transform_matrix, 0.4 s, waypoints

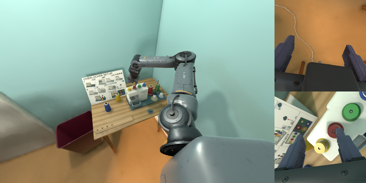R 257 -766 257, 16 -41 -90, -93 23 -28, 58. L 463 -7 9, 0 0 -100, 0 -100 0, 94. Base. Head -86 44. Camera 166 -82 802, 5 -72 -69, -100 -7 0
right matrix: -0.325 -0.932 0.164 0.257 -0.880 0.234 -0.413 -0.766 0.346 -0.278 -0.896 0.257; gripper: 0.058
left matrix: 1.000 0.000 0.000 0.463 0.000 -1.000 0.001 -0.007 0.000 -0.001 -1.000 0.009; gripper: 0.094
base: 0.000 0.000 0.000
head: -1.501 0.765

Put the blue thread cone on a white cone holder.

right matrix: -0.024 -0.978 0.209 0.384 -0.869 -0.083 -0.488 -0.689 0.494 -0.194 -0.847 0.225
left matrix: 1.000 0.000 0.000 0.463 0.000 -1.000 0.000 -0.007 0.000 0.000 -1.000 0.009
